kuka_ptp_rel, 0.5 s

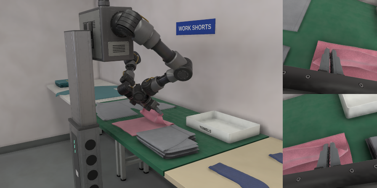R joints 53 10 -131 109 -10 -96 141, 357 -76 95, 72 1 -70, 1 -100 0, 4. L joints 57 9 -140 111 -1 -97 140, 351 99 94, 72 0 -70, 0 -100 0, 5. Torso joints 945. Base. Camera -533 -1414 566, 48 85 -21, 87 -50 -3

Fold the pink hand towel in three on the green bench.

R: PTP_REL {A1 -3.17, A2 -5.02, A3 -7.35, A4 -5.88, A5 0.74, A6 -0.14, A7 7.14}
R: GRIP(0.0)
L: PTP_REL {A1 -4.39, A2 -4.61, A3 -5.83, A4 -6.11, A5 -0.04, A6 -0.16, A7 6.45}
L: GRIP(0.0)
